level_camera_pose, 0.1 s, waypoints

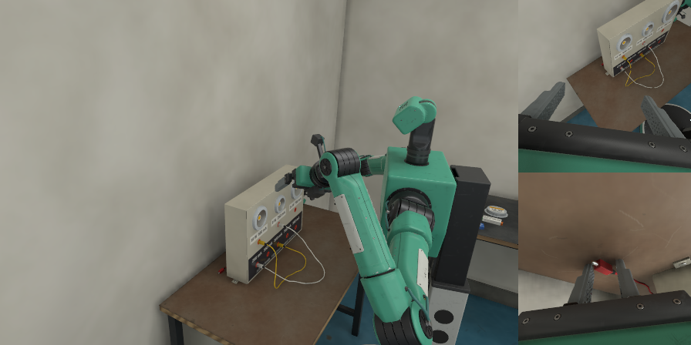R 177 1033 1912, -49 83 -26, 46 0 -89, 32. L 111 433 937, -36 63 69, 93 25 27, 110. Camera 1048, 0 38 93, 100 -1 0
R544758728451583474546500411032 L528608484464563569593525527110

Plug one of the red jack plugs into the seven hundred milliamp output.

R544758728451584474546500411000
